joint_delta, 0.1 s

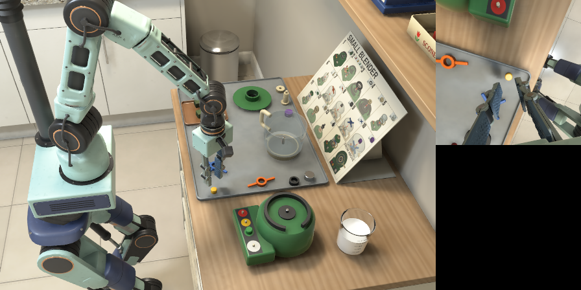R joints 24 12 14 129 -4 40 49, 380 -61 71, 0 1 -100, -83 -56 0, 31. Torso joints 336. Base. Camera 246 -964 1080, 12 71 -70, 99 -16 0

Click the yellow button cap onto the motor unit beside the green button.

R498513497498496495507500 B500500500
